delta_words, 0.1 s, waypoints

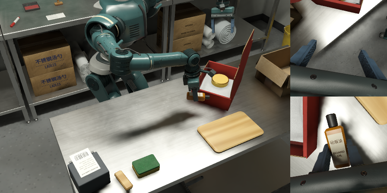R 233 898 1048, 20 98 -3, -11 -1 -99, 33. L 420 793 1466, 10 94 -32, -88 24 42, 90. Base. Camera 994, 0 65 76, 100 0 0

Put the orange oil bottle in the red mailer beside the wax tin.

R right 20 up 40 away 30 cw 3 close 33 L right 0 tipaway 0 B500500500
